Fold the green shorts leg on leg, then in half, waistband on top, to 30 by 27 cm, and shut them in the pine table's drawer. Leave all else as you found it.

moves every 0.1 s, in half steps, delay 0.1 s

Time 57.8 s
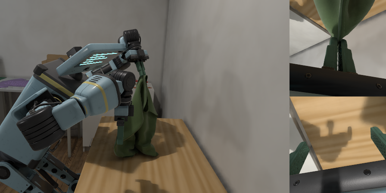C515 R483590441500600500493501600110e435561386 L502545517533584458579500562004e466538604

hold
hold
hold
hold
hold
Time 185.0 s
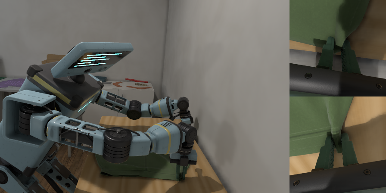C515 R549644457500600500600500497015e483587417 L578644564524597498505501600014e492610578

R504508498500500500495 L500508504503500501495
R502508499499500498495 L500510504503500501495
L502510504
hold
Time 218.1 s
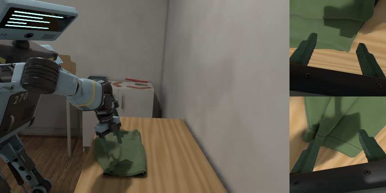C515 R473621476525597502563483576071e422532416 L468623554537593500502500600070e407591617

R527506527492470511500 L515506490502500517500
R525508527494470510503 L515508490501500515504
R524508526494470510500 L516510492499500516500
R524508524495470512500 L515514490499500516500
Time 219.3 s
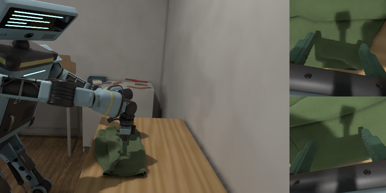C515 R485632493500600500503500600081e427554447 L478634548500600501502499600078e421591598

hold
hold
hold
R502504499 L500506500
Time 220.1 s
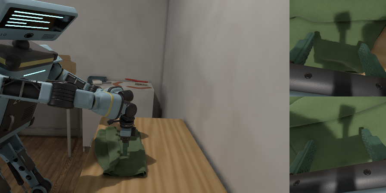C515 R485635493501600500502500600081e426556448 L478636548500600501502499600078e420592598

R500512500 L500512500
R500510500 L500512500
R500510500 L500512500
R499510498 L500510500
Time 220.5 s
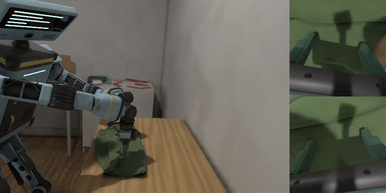C515 R485637493501600500502500600081e426557449 L478638548500600501502499600078e420592597

R500510500 L500510500
R502510499 L500510500
R500510500 L500510500
R500508500 L500508500
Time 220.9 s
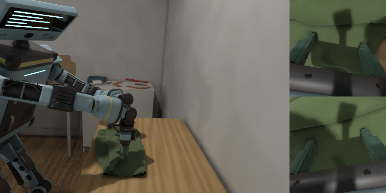C515 R485640492500600500502500600081e426559450 L478641548500600500502500600078e420593597

R500508500 L500508500
R500510500 L500508500
R500510500 L500508500
R500510500 L500510500
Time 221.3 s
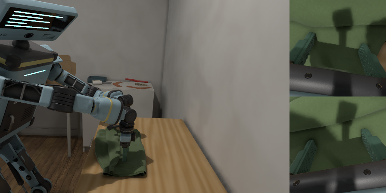C515 R485641492501600500502500600081e426560450 L478642548500600501502499600078e419594597

R498508501 L500510500
R500508500 L500508500
R500508500500500500497 L500508500
R500498500 L500500500
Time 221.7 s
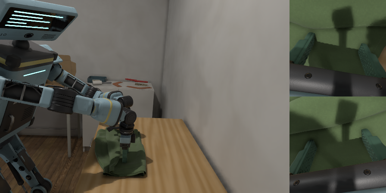C515 R485643492501600500502500600081e425562451 L478644548500600500502500600078e419594597

hold
hold
hold
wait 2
R498496501500500500503 L497494499
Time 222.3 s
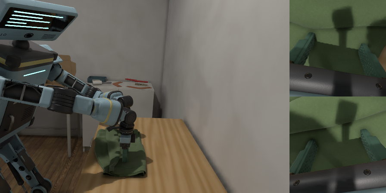C515 R485643492501600500502500600078e425562451 L478644548500600500502500600078e419594597

R492492502 L493490499
R489494501498498501500 L489492501
R487498500 L489498501
R487500500501500502500 L488500499
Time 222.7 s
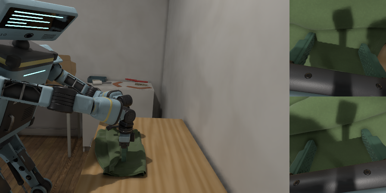C515 R484642493500600500501500600081e426560449 L477642548500600500502500600078e418594598

R488500499 L488500499
R487500502 L487500500
R487500502 L487500500
R487500500 L485500501
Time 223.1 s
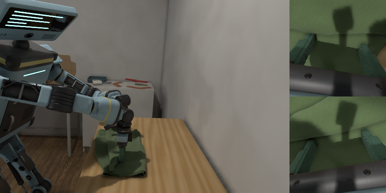C515 R481642493500600500501500600081e426559446 L474642548500600500502500600078e417595599

R484500499 L484500499
R483500502500500500497 L484500499
R485500501 L485500501
R484500499 L485500501
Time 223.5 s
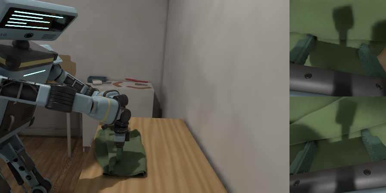C515 R478642493500600500501500600081e426557443 L470642548500600500502500600078e415596601

R482500500 L482500500
R482500500 L482502500
R482500500 L480502501
R480500501 L480500501
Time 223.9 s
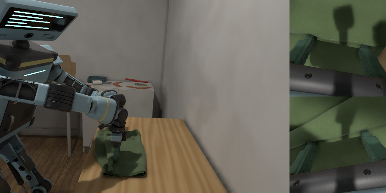C515 R474642493500600500501500600078e427556440 L467642548500600500502500600078e413597602

R480500501500500500503 L480500501
R479500499 L479500499
R479500499 L478500500
R478500500500500500497 L478500500
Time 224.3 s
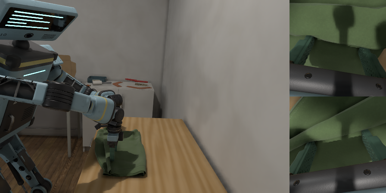C515 R470642493500600500501500600081e427554438 L462642548500600500502500600078e411598604

R479500502 L479500502
R487500500 L487500502
hold
hold
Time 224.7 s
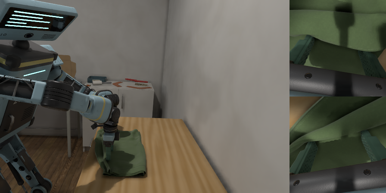C515 R465642493500600500501500600078e427553435 L458642548500600500502500600078e409599606

hold
hold
R500500500500500500503
R500500500500500500503
hold
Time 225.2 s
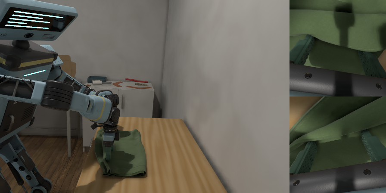C515 R466642493500600500501500600081e427553435 L458642548500600500502500600078e409599606

hold
hold
hold
L497500499
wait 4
R491500500 L491500500
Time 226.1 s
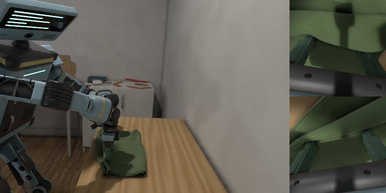C515 R466642493500600500501500600081e427553435 L458642548500600500502500600078e409599606

R482498500 L482498500499498498500
R478498500 L478496500
R479498502501500502497 L480496501
R479498502501500502509 L480498501
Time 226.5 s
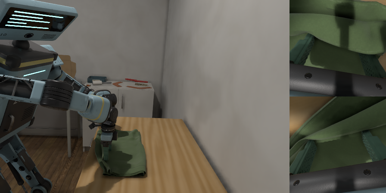C515 R462641493500600500501500600081e427552434 L455642548501600500501500600078e407599608

R479496502 L479498502
R478496500 L478498500
R479498499 L479496499
R479498499e500486496 L479496499e497492513
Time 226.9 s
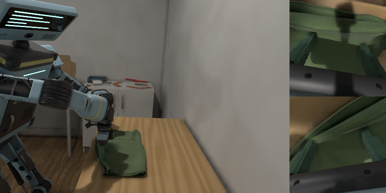C515 R458641493500600500501500600081e427550432 L450641548501600500501500600078e405600610

R478496500 L478498500e499486516
R479496502 L479498502e499488516
R479498502 L479496499e500490513
R479496499 L482494500
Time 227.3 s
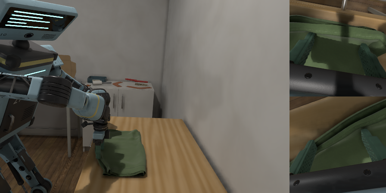C515 R453640493500600500501500600080e427548431 L445641548501600500501500600078e404598613

R482492500 L482494500
R482492500 L482494500
R482490500 L482490500
R484488499 L484486499e501492506
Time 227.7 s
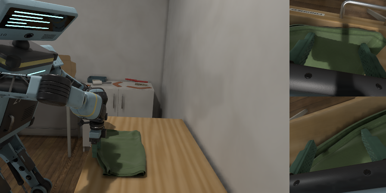C515 R449639493500600500501500600080e426546429 L441639548501600500501500600078e404597614

R485484501 L487486500e505486509
R487482502 L487482500e507482510
R487482502 L487482500e507484510
R491488500
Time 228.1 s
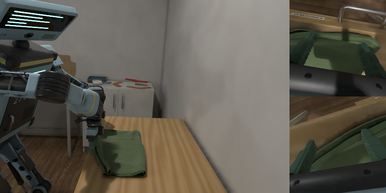C515 R445635493500600500501500600080e426543428 L438636548501600500501500600078e404595616

hold
L500500500
hold
B500499501
B497495508
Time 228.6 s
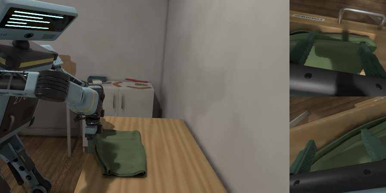C515 R444634493500600500501500600080e426542428 L437635548500600500501500600078e405594617

B491487521
B486479534
B483474542
B483473542
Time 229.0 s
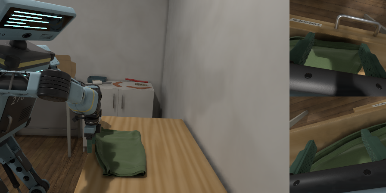C515 R441634495499600500495500600080e427542428 L431635549500600500495500600078e394594616

B485477537
B490485525
B496494511
hold
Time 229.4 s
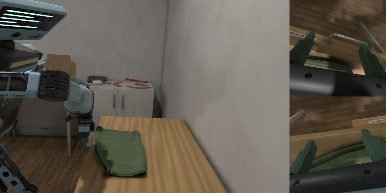C515 R434634496500600500484500599080e427542429 L417634549501600500484500599078e374594612

R504502503
hold
hold
hold
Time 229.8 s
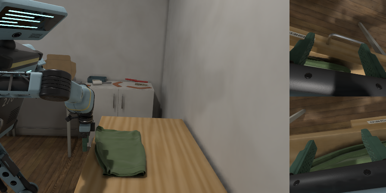C515 R434634497500600500484500599080e427542430 L418635550500600500484500599078e374594612

hold
hold
L505500506503514496497
L512500510504528494495
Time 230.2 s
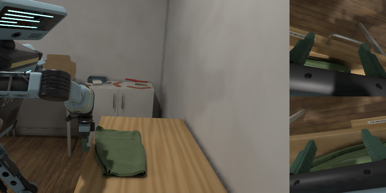C515 R434634497500600500484500599080e427542429 L418635550501600500485500599078e374594612

L514502513505532493500
L512502514505532493496
L511502512504532491500
L510504511503532492496
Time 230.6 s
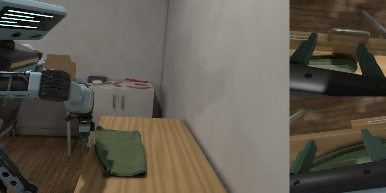C515 R434634497500600500484500599080e427542429 L421635553507600503510496599069e374591614

L509506509504532494500
L509506509505532493497
L507506510504532491500
L505504511504532491496
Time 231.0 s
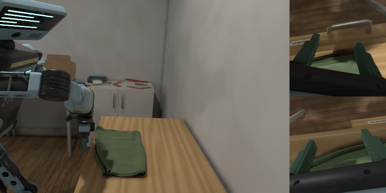C515 R434634497500600500484500599080e427542429 L422636555514599503534492594062e373589617

L505506511505532493500
L505508509505532493497
L504508507503532492500
L502508508504532491497
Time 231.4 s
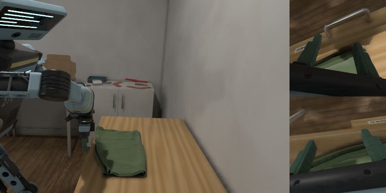C515 R434634497500600500484500599080e427542429 L424638557521598503555486582055e370587620

L503508510509530491500
L502510508511528487497
L500512509513528486500
L500514509513528486500
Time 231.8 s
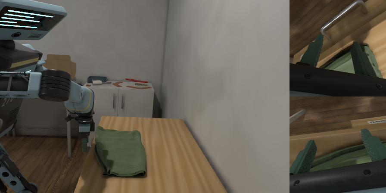C515 R434634497500600500484500599080e427542429 L424640559529595504571476566049e368585622

L500516509513526486500
L499518507513526486495
L496520506513526486500
L495522507515526486497
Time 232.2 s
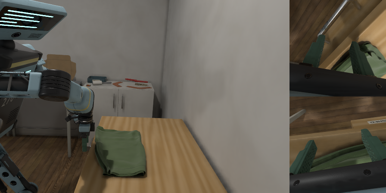C515 R434634497500600500484500599080e427542429 L424643560540591506579462547044e364584624

L495522507514528484500
L494524505512528485497
L494526505513526486500
L494528505515526486500
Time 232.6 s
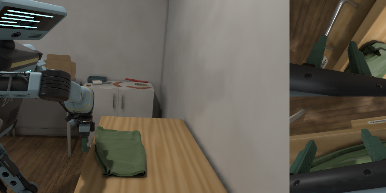C515 R434634497500600500484500599080e427542429 L422649562552585506582449526038e360585625

L491528505515528486500e485498506
L490526503511526487500e488496506
L495516503507514492500
L498506501503504496497
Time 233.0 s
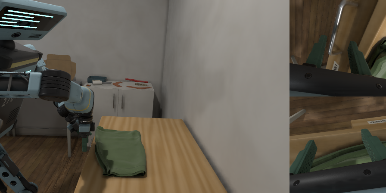C515 R434634497500600500484500599080e427542429 L421654563561579503579439505038e357584627

hold
hold
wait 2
L507512501500500500497
L514526502500500500493
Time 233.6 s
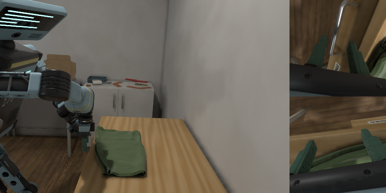C515 R434634497500600500484500599080e427542429 L421655563562579503579438504035e356585627

L519530502
L519528502
L519526502498500501500
L519526502
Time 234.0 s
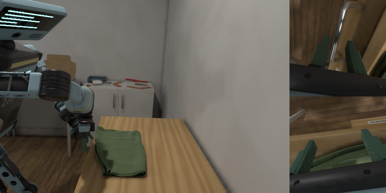C515 R434634497500600500484500599080e427542429 L424661563562579503579438504028e358588624

L521526501
L519524502500500500497
L512514501
hold
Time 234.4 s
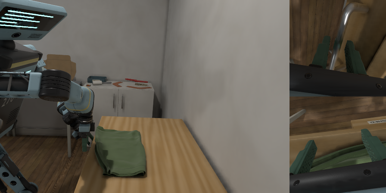C515 R434634497500600500484500599080e427542429 L429666563561579503579439505025e359590622

hold
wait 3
L500500500500500500474
hold
hold
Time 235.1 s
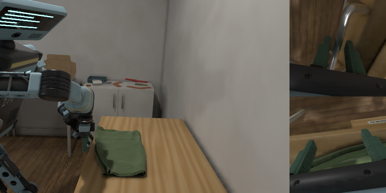C515 R434634497500600500484500599080e427542429 L429667563561579503579439505023e360591622

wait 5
L497500499
L493500499
L486500498
L474500498
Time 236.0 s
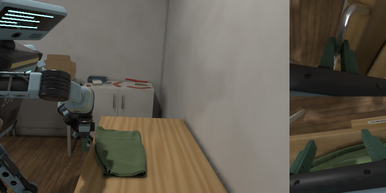C515 R434634497500600500484500599080e427542429 L429667563561579503579439505011e359591622

L463500499
L456500498
L449500497
L443500498
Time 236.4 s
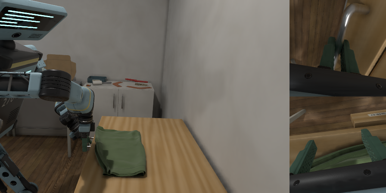C515 R434634497500600500484500599080e427542429 L423667563562579503579438505011e356590623

L440502497501502502500
L440502497
L438502498
L438502498
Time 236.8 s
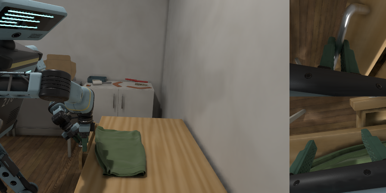C515 R434634497500600500484500599080e427542429 L411667562562578503578438505011e350590625

L440502497
L440502497
L438502498
L438502498
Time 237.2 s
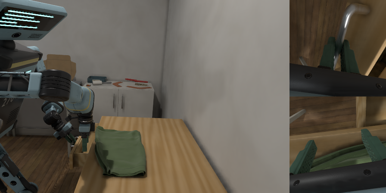C515 R434634497500600500484500599080e427542429 L399667562562578503578438505011e345589626

L440502497
L440502497
L438502498
L438502498
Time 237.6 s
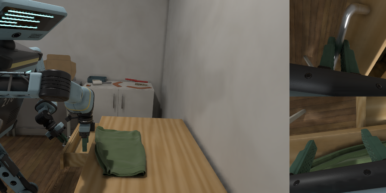C515 R434634497500600500484500599080e427542429 L387667561562578503578438505011e339589627

L443502498
L452504498
L466504499
hold
